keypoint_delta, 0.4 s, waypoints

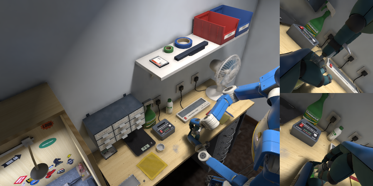R 267 1106 829, -1 100 -1, -40 0 92, 19, tips 14 30 124, 22 65 125, 4 64 125. L 295 1164 884, 43 3 90, 90 -8 -42, 0, tips 13 -42 122, 19 -35 76, 5 -33 74. Base. Camera 1975, -6 66 75, 100 9 0

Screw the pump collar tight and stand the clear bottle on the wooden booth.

R499501503488499513516499490t506532486i498478491m501490496 L500500501500500500500500500t500492498i500501494m501499496
